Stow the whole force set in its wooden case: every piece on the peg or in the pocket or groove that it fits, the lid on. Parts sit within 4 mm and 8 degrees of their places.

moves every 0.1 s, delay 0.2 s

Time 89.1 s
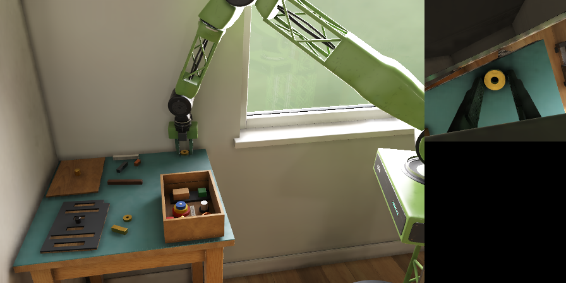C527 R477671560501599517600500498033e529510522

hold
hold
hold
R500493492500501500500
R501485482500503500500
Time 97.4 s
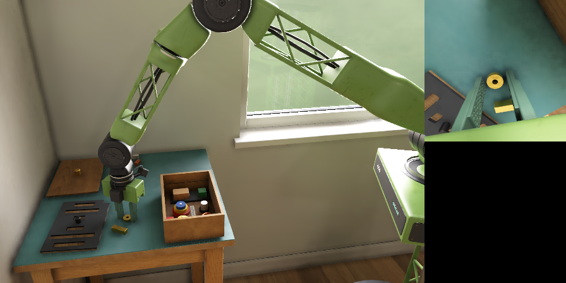C527 R439672458500600500593500464036e508516457

hold
hold
hold
hold
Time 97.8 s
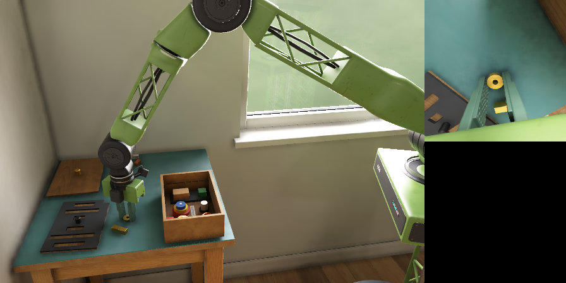C527 R439672458500600500593500464024e508516457

hold
R503490500
R507478499
R515468496
R523464494
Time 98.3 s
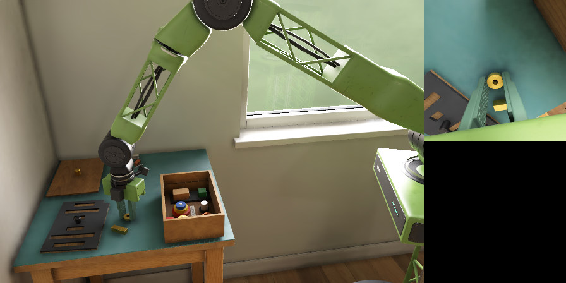C527 R442666458500600500593500464024e511512457

R530462493
R535464492
R539470491
R542474491
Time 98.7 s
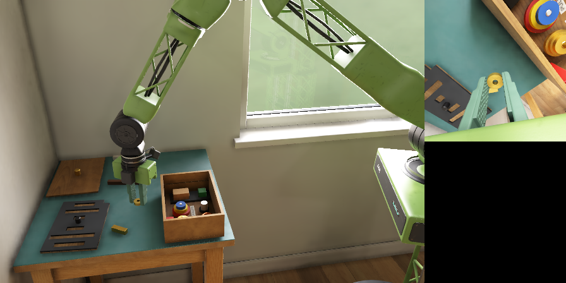C527 R453652455499600500593501464024e522495455

R542482491
R540493491
R534506492
R528515493
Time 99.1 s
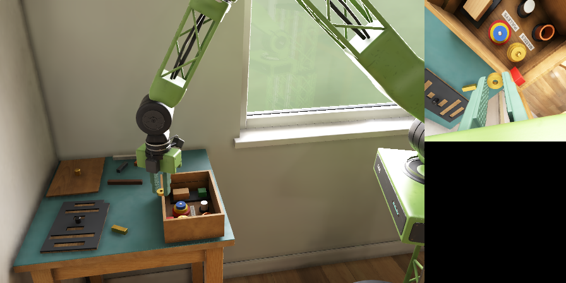C527 R472644450499600500593501464024e533483452

R520526495
R513532497
R506529499
R502521500
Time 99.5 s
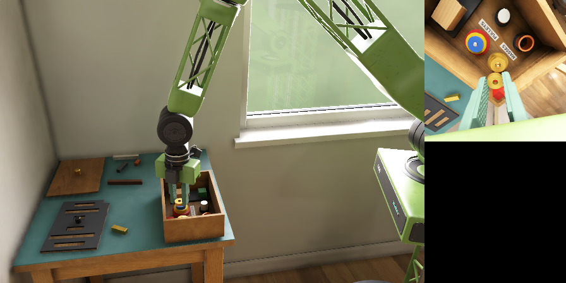C527 R481654448500600500593500464024e530486450

R501511500
hold
hold
hold
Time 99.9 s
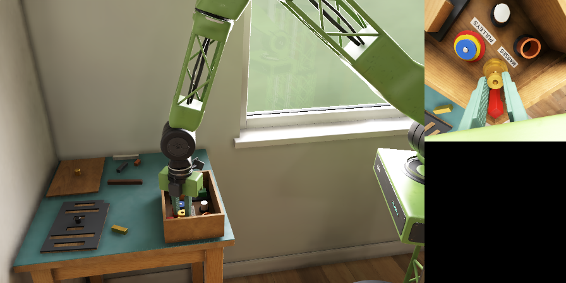C527 R482660448500600500593500464024e526490449

R500501500
R500502500
R500503500
R500504500
R500505500
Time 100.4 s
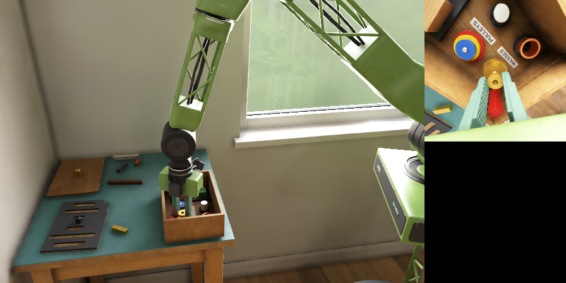C527 R482661448500600500593500464024e526491449

R500506500
R500505500
R500505500
R500505500
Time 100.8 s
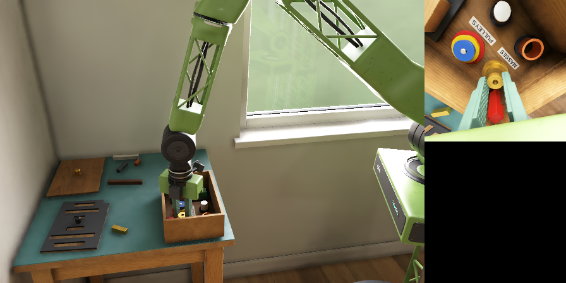C527 R482663448500600500593500464024e524493449

hold
hold
R500501500500500500510
R500501500500500500508
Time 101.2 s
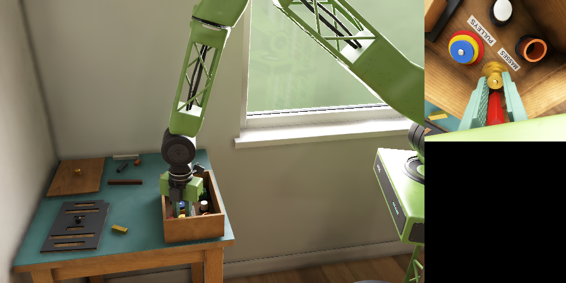C527 R482664448500600500593500464024e524493449

hold
hold
R500499500
R500489500
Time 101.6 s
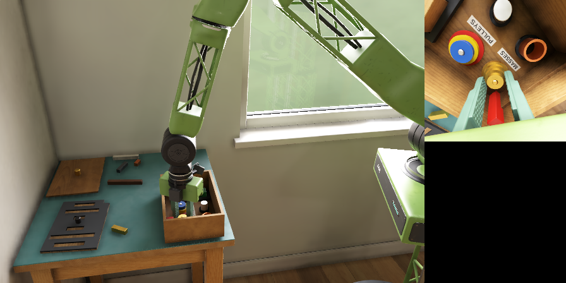C527 R482664448500600500593500464032e524493449

R500477500
R498468500
R492466501500501500500
R480470501500503500500
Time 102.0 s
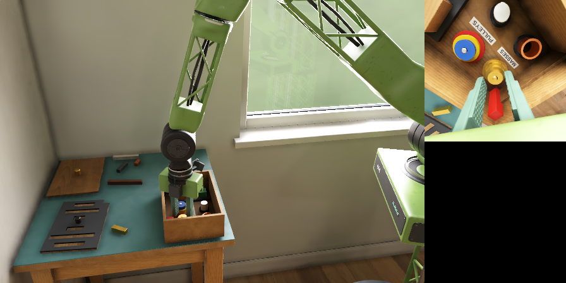C527 R482658448500600500593500464032e529487450

R467477501500504500500
R456484502500504500500
R449488503500505500494
R446493502500505500500
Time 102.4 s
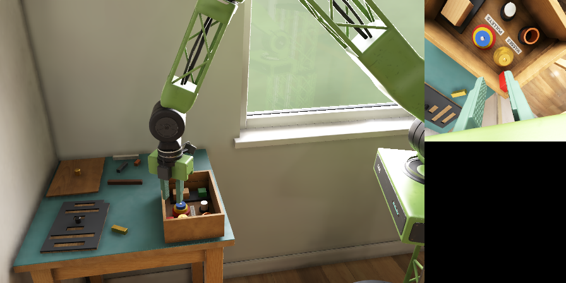C527 R471646448500600500591500459032e531485451

R445498502500504500500
R445500502500504501500
R445503502500504501500
R446507502500504500500
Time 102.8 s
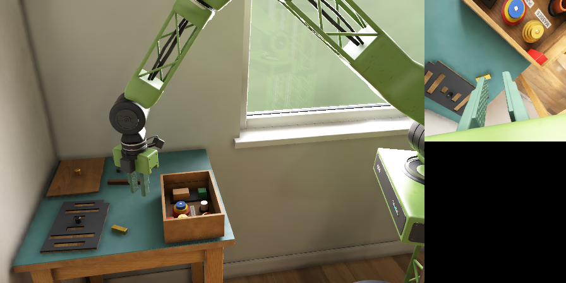C527 R447643450501600500588499453026e522495452

R447511502500505501500
R447516502500505501500
R450520502500504501500
R457527502500504501500
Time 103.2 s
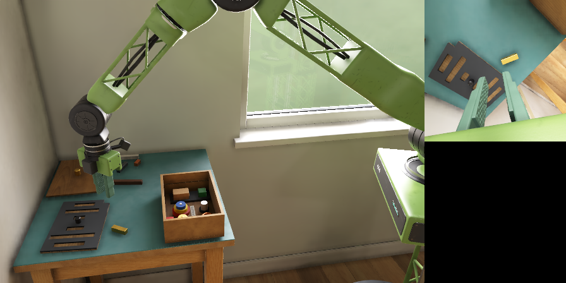C527 R423646451500600500585499447026e510512453

R467530501501504501500
R480529501
R491523500500501501500
R497511500
